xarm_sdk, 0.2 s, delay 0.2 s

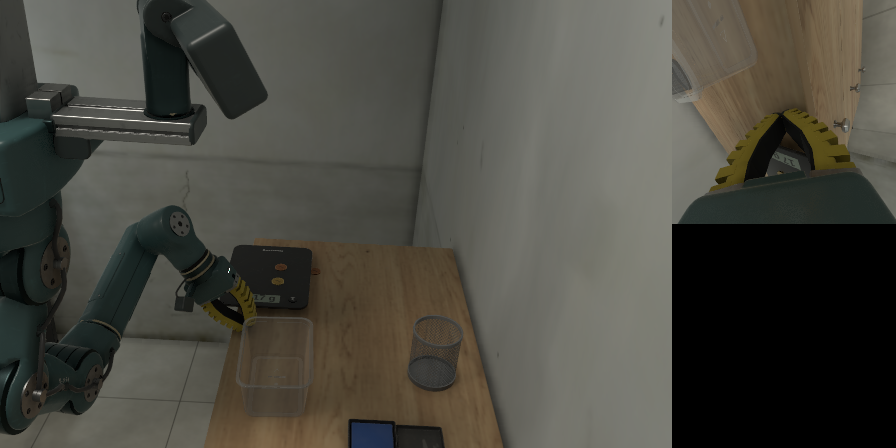R 223 327 13, 58 2 -82, -82 -2 -58, 0. Base. Camera 386 -644 775, -1 87 -49, 100 4 5
arm.set_servo_cartesian([222.7, 326.5, 13.0, -144.7, 0.4, -88.7])
arm.set_gripper_position(0)
base.move(0.0, 0.0, 0.0)

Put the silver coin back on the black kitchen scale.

arm.set_servo_cartesian([210.3, 339.9, 29.6, -144.9, 0.1, -88.6])
